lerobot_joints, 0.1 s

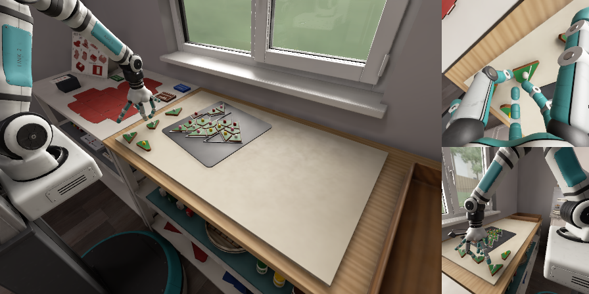R joints -19 24 117 8 38 103, 500 176 75, 0 8 -100, 1 -100 -8, 25, tips 0 -20 147, 112 -36 130, 12 16 147, -12 17 147, -113 -37 129. Torso joints 624. Base. Camera 50 -716 613, 56 53 -63, 64 -76 -7
{"j1.pos": -19.3, "j2.pos": 24.2, "j3.pos": 116.8, "j4.pos": 7.5, "j5.pos": 37.5, "j6.pos": 102.7, "grip.pos": 16, "thumb_x.pos": 0.0, "thumb_y.pos": -20.1, "thumb_z.pos": 146.9, "index_x.pos": 112.1, "index_y.pos": -36.4, "index_z.pos": 129.9, "middle_x.pos": 12.1, "middle_y.pos": 16.2, "middle_z.pos": 147.0, "ring_x.pos": -12.1, "ring_y.pos": 16.6, "ring_z.pos": 146.8, "little_x.pos": -112.7, "little_y.pos": -36.5, "little_z.pos": 129.1, "t1.pos": 623.7, "forward.pos": 0.0, "left.pos": 0.0, "turn_left.pos": 0.0}

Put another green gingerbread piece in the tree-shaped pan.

{"j1.pos": -17.9, "j2.pos": 25.3, "j3.pos": 116.1, "j4.pos": 7.6, "j5.pos": 37.3, "j6.pos": 101.2, "grip.pos": 16, "thumb_x.pos": 0.0, "thumb_y.pos": -20.1, "thumb_z.pos": 146.9, "index_x.pos": 113.7, "index_y.pos": -36.4, "index_z.pos": 128.3, "middle_x.pos": 11.5, "middle_y.pos": 16.2, "middle_z.pos": 147.3, "ring_x.pos": -12.7, "ring_y.pos": 16.9, "ring_z.pos": 146.9, "little_x.pos": -112.4, "little_y.pos": -36.6, "little_z.pos": 129.4, "t1.pos": 623.7, "forward.pos": 0.0, "left.pos": -0.1, "turn_left.pos": 0.0}
